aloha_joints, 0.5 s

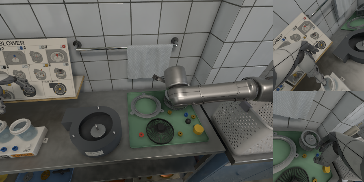R joints 64 60 -77 130 46 -105 129, 576 -247 173, 0 0 -100, 68 -73 0, 27, tips 15 30 133, 25 73 135, 6 73 135, -11 43 71. L joints 32 106 -40 128 82 -39 26, 535 439 278, 1 0 -100, -94 34 -1, 104, tips 9 10 133, 25 -112 135, 6 -113 135, -11 -113 131. Torso joints 749. Base. Camera 137 -6 662, 72 -7 -69, -9 -100 0
[0.566, 1.851, -0.702, 2.235, 1.427, -0.675, 0.457, 1.00, 0.009, 0.010, 0.133, 0.025, -0.112, 0.135, 0.006, -0.113, 0.135, -0.011, -0.113, 0.131, 1.119, 1.044, -1.343, 2.269, 0.801, -1.837, 2.259, 0.26, 0.015, 0.030, 0.133, 0.025, 0.073, 0.135, 0.006, 0.073, 0.135, -0.011, 0.043, 0.071, 0.749, 0.000, 0.000, 0.000]

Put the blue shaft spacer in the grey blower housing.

[0.565, 1.856, -0.704, 2.235, 1.437, -0.671, 0.445, 1.00, 0.009, 0.010, 0.133, 0.025, -0.112, 0.135, 0.006, -0.113, 0.135, -0.011, -0.113, 0.131, 1.097, 1.056, -1.444, 2.165, 0.828, -1.800, 2.458, 0.29, 0.015, 0.028, 0.134, 0.025, 0.074, 0.135, 0.006, 0.075, 0.135, -0.011, 0.043, 0.072, 0.749, 0.000, 0.000, 0.000]
